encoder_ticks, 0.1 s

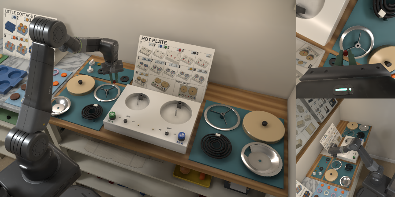R joints -15 46 74 0 60 141, 621 81 90, 1 1 -100, -80 60 0, 15. Torso joints 480. Base. Camera -101 -733 1019, 55 44 -71, 62 -79 -1
1881,2567,2890,2051,2729,3657,15,480,0,0,2048

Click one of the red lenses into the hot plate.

1928,2526,2950,2049,2713,3611,0,480,0,0,2048
